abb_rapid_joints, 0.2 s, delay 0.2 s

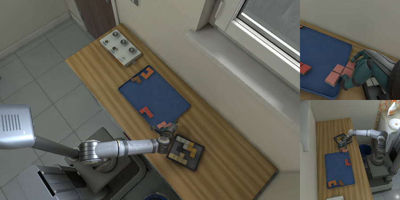R joints 10 -2 -25 112 45 50 -39, 449 -121 57, 7 41 -91, 98 -19 0, 29, tips 14 12 91, 13 69 92, 6 37 55. Torso joints 375. Base. Camera 195 -253 1119, 25 28 -93, 74 -67 0
MoveAbsJ [10.0,-1.8,-24.8,111.9,44.6,50.3,-39.2], vmax, fine, tool0;
g_MoveTo 28.5;
Set_thumb [14.0,12.0,91.5];
Set_index [13.3,68.6,91.8];
Set_middle [5.6,37.5,55.5];
Set_torso [375.1];
Set_base [0.0,0.0,0.0];

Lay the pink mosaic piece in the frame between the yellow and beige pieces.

MoveAbsJ [15.8,-2.5,-28.1,111.5,35.4,38.1,-17.4], vmax, fine, tool0;
g_MoveTo 13.8;
Set_thumb [14.0,25.0,88.5];
Set_index [15.3,53.6,87.8];
Set_middle [5.6,37.5,53.8];
